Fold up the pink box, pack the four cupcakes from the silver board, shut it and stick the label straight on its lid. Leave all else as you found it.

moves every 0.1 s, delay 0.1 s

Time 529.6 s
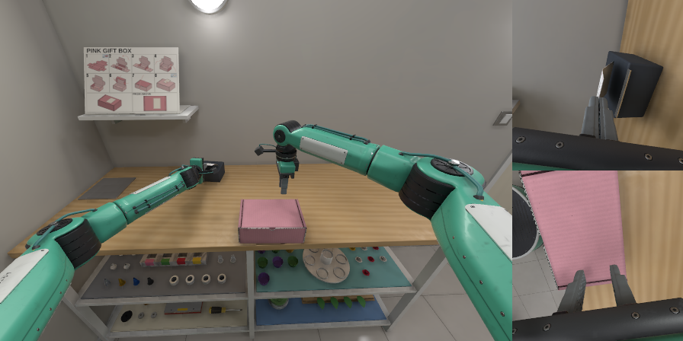C530 R528605396500600499499501600034e589553326 L439610459506525597497597475000e394589322 E503530

L531490468500499500500
L535497465500498500500
L536499464
L537500464500499500500
L537499464500498500500
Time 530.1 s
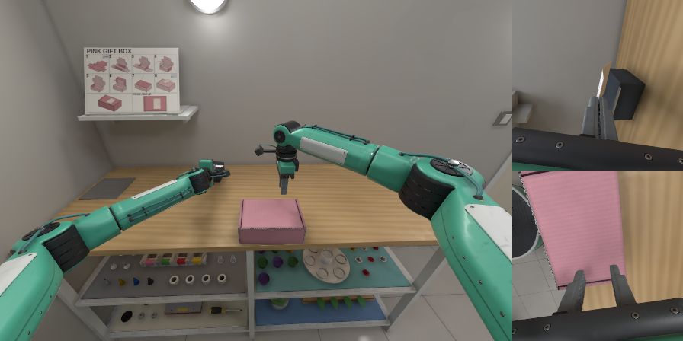C530 R528606396500600499499501600034e589553326 L454606442503526597497597474000e390590319 E503530

L537500464e511508504
L537499464501498500500e513507505
L537499464e515509505
L537499463500498500500e517509506
L537500463e520509507
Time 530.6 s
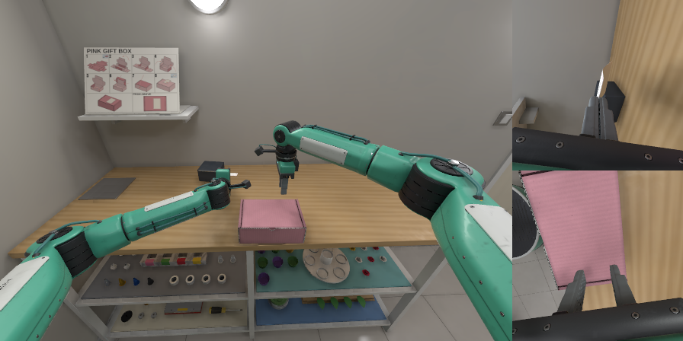C530 R528605396500600499499501600034e589553326 L473606423500525597498597475000e394595320 E503530

L537499464500498500500e522509507
L537499464e525509507
L536499464500498500500e526510507
L536500463500498500500e529510507
L536500463500498500500e531510507
